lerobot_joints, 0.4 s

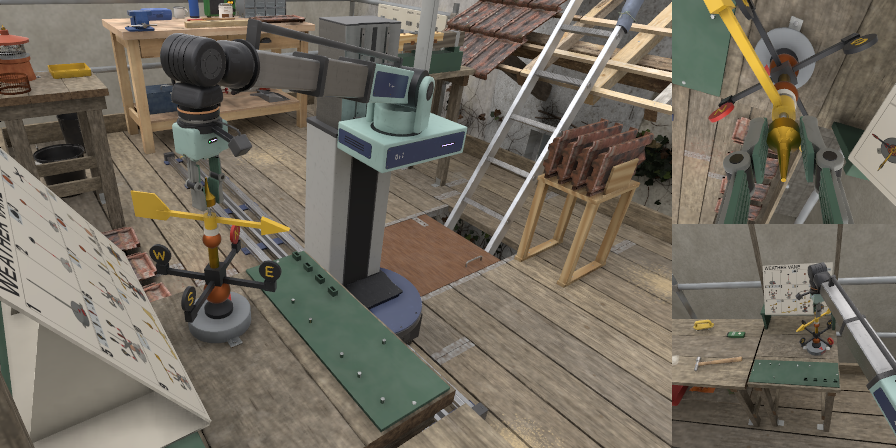R joints 66 103 186 186 0 -103 -86, 384 -737 1043, 0 0 -100, 35 -94 0, 25. Torso joints 591. Base. Camera 1090 -981 1424, -69 51 -51, 57 82 5
{"j1.pos": 65.7, "j2.pos": 103.2, "j3.pos": 185.7, "j4.pos": 185.7, "j5.pos": 0.1, "j6.pos": -103.4, "j7.pos": -85.9, "grip.pos": 26, "t1.pos": 590.9, "forward.pos": 0.0, "left.pos": 0.0, "turn_left.pos": 0.0}

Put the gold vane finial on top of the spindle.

{"j1.pos": 65.7, "j2.pos": 102.5, "j3.pos": 184.3, "j4.pos": 184.3, "j5.pos": 0.1, "j6.pos": -102.7, "j7.pos": -85.9, "grip.pos": 16, "t1.pos": 591.0, "forward.pos": 0.0, "left.pos": 0.0, "turn_left.pos": 0.0}
